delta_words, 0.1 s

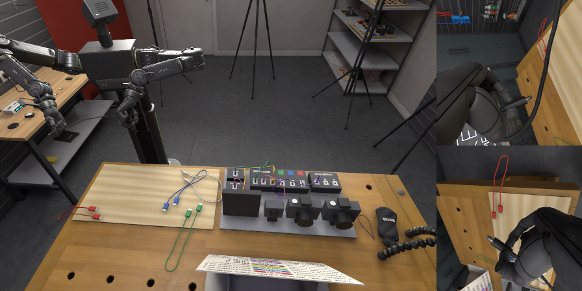R -680 601 756, 63 9 -77, -13 99 1, 1, tips 17 29 91, 16 46 92, 6 38 53, -8 36 47, -18 35 43. L -381 598 774, 32 73 -60, 92 -8 39, 2, tips 15 -27 91, 15 -45 92, 5 -38 52, -9 -36 47, -18 -35 43. Base. Camera 925, -2 68 74, 100 4 0

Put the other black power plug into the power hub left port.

R left 1 tipaway 0 close 1t501512494i502488492m500500500r500500500l501499501 L left 1 close 1t500493497i501507496m500500500r500500500l500500500 B502504501
